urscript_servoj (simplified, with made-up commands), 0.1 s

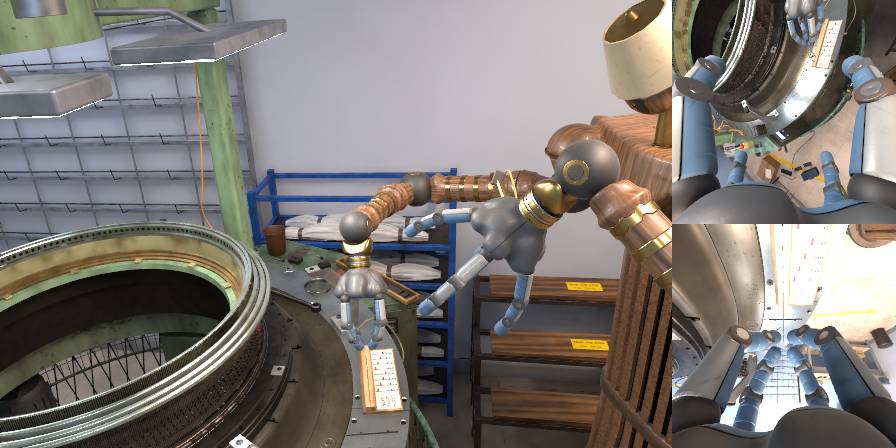R joints 43 83 -83 102 96 -73 -69, 709 -61 170, 6 46 -88, -59 73 34, 20, tips 0 -20 178, 20 0 179, 0 20 179, -20 0 179. L joints 68 92 -45 119 -75 88 -78, 601 256 510, 48 -43 -76, -70 -71 -4, 195, tips 0 110 179, 110 0 179, 0 -110 179, -110 0 179. Torso joints 541. Camera 906 1032 996, -12 -90 -41, -98 17 -7
right: servoj([0.7559, 1.4489, -1.4538, 1.7761, 1.6774, -1.2661, -1.2016])
right: rq_move(229)
right: set_thumb([0.000, -0.020, 0.178])
right: set_index([0.020, 0.000, 0.179])
right: set_middle([0.000, 0.020, 0.179])
right: set_ring([-0.020, 0.000, 0.179])
left: servoj([1.1808, 1.6113, -0.7849, 2.0838, -1.3083, 1.5394, -1.3538])
left: rq_move(0)
left: set_thumb([0.000, 0.110, 0.179])
left: set_index([0.110, 0.000, 0.179])
left: set_middle([0.000, -0.110, 0.179])
left: set_ring([-0.110, 0.000, 0.179])
set_torso([0.541])

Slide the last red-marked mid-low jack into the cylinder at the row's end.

right: servoj([0.7203, 1.4281, -1.4856, 1.7567, 1.6429, -1.2338, -1.1902])
right: rq_move(230)
right: set_thumb([0.000, -0.020, 0.179])
left: servoj([1.1814, 1.6080, -0.7878, 2.0864, -1.3112, 1.5380, -1.3542])
set_torso([0.543])
